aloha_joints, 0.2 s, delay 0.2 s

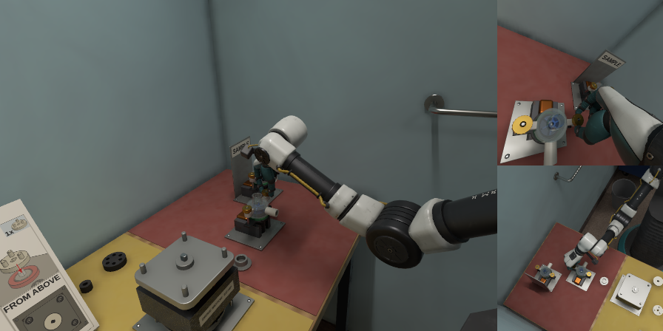R joints 46 14 77 -5 -85 24, 635 -385 112, 1 0 -100, 85 -52 1, 9, tips 7 30 124, 19 62 125, 7 45 63, -10 43 56, -22 42 51. Torso joints 285. Base. Camera 232 261 526, 53 -75 -40, -83 -55 -7
[0.809, 0.237, 1.350, -0.089, -1.487, 0.427, 0.09, 0.007, 0.030, 0.124, 0.019, 0.062, 0.125, 0.007, 0.045, 0.063, -0.010, 0.043, 0.056, -0.022, 0.042, 0.051, 0.285, 0.000, 0.000, 0.000]

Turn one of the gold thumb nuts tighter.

[0.812, 0.236, 1.346, -0.094, -1.491, 0.429, 0.24, 0.013, 0.021, 0.125, 0.016, 0.073, 0.125, 0.007, 0.043, 0.070, -0.010, 0.041, 0.060, -0.021, 0.040, 0.056, 0.285, 0.000, 0.000, 0.000]
